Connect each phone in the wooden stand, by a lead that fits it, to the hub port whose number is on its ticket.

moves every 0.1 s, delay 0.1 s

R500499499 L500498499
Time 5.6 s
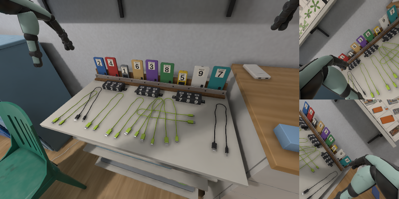C541 R558514305500600500513500599081t513490603i518589604m503590605e609505243 L445523319500600500487500401081t513510603i518411604m503410605e386521270 E508523

B502503499
B506511496
L499500500 B511521492
B517531489
R494498502 B523539486
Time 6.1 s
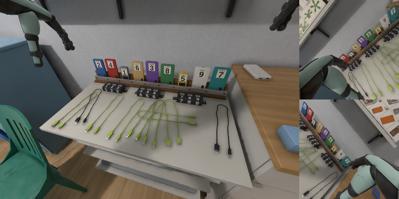C541 R558514305499600500513500599081t513490603i518589604m503590605e609505244 L445523320500600500487500401081t513510603i518411604m503410605e386521269 E508523

B527546483
B529551481
B531554480
B532555480
B531554480
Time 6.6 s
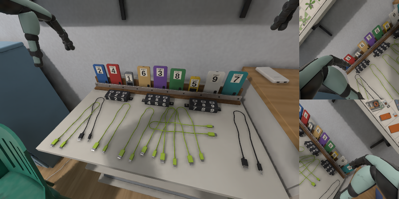C541 R558514305500600500513500599081t513490603i518589604m503590605e612505242 L445523319500600500487500401081t513510603i518411604m503410605e388521267 E508523

R500499499 B528550482
B525545484
B522538486
B517530489
B511520493
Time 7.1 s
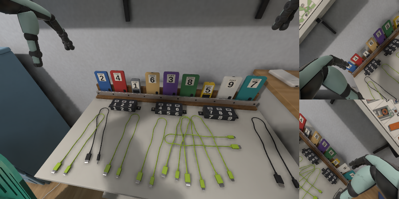C541 R559514304500600500513500599081t513490603i518589604m503590605e612505242 L446523319500600500487500401081t513510603i518411604m503410605e388520267 E508523

hold
hold
hold
hold
hold
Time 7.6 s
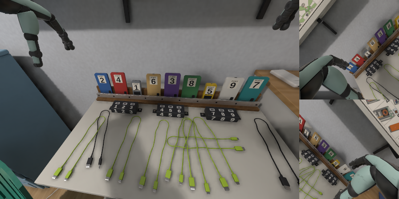C541 R559514304500600500513500599081t513490603i518589604m503590605e609505243 L445523319500600500486500401081t513510603i518411604m503410605e385521270 E508523

hold
hold
hold
hold
hold
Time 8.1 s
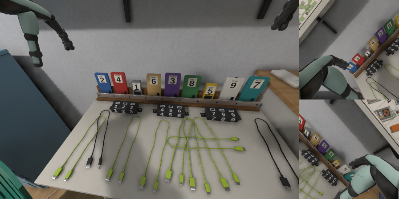C541 R558514304500600500513500599081t513490603i518589604m503590605e609505243 L445523319500600500487500401081t513510603i518411604m503410605e386521270 E508523

hold
E491511
E476529
E465541
E468537
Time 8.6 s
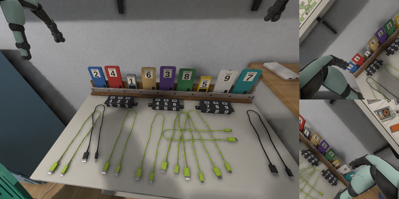C545 R554512308500600500508500600081t513490603i518589604m503590605e608503250 L440522317500600500492500400081t513510603i518411604m503410605e384519264 E505527

hold
hold
hold
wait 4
Lm500501500
Li498500500m500516499
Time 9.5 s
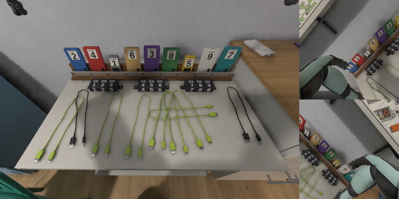C551 R547510314500600500499500600081t513490603i518589604m503590605e606501260 L433520313500600500501500400081t513510603i518411604m503410605e381517255 E500533

Li497500500m500537488
Li496500500m501546468
Li497500500m502534464
Lm501515474
hold
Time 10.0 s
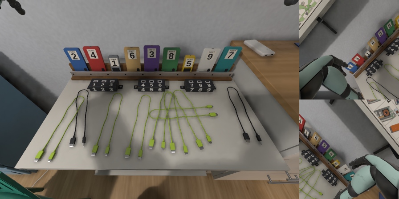C551 R547510314500600500499500600081t513490603i518589604m503590605e606501260 L433520313500600500501500400062t513510603i514411604m505461572e381517255 E500533

Lm500502494
Lm500500496
hold
L502498500501500500500
L504498503503500499500
